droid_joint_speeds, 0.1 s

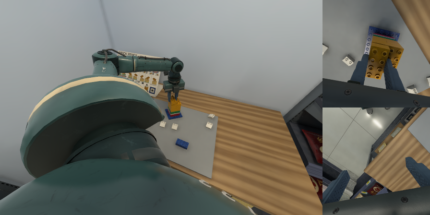R joints 112 35 -80 113 -63 103 -97, 346 -102 388, 0 0 -100, 0 100 0, 110. L joints 66 84 -75 94 86 -80 -95, 396 502 139, 0 0 -100, 96 -27 0, 30. Torso joints 500. Base. Head 60 43. Camera 70 72 573, 36 63 -69, 87 -50 0

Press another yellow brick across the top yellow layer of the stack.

[0.00, -0.03, -0.01, -0.04, -0.01, 0.00, -0.01, 0.00, -0.08, -0.05, -0.04, -0.08, -0.02, 0.12, -0.03, 1.00, -0.001, 0.000, 0.000, 0.00, 0.00, 0.00]
